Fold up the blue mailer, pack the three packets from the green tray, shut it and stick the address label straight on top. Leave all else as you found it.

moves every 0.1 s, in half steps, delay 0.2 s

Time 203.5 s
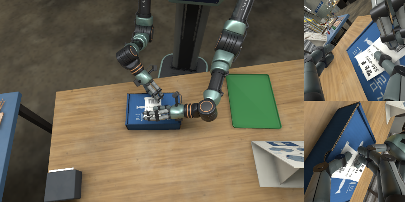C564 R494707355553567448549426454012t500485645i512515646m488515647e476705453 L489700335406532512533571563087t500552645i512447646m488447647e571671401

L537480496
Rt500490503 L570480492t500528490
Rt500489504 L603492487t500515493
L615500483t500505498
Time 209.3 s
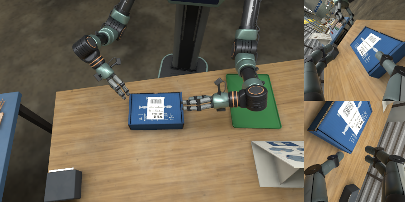C564 R458687350554567449548426453045t500469646i512530646m488530647e440688447 L526680337407534511534572561090t500555645i512447646m488447647e593685405

hold
hold
hold
hold
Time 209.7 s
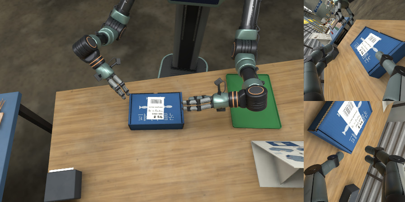C564 R458687350554567449548426453045t500469646i512530646m488530647e440688447 L526680337407534511534572561090t500555645i512447646m488447647e593685405

hold
hold
hold
hold
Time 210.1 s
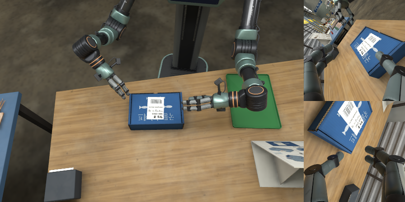C564 R458687350554567449548426453045t500469646i512530646m488530647e440688447 L526680337407534511534572561090t500555645i512447646m488447647e593685405

done
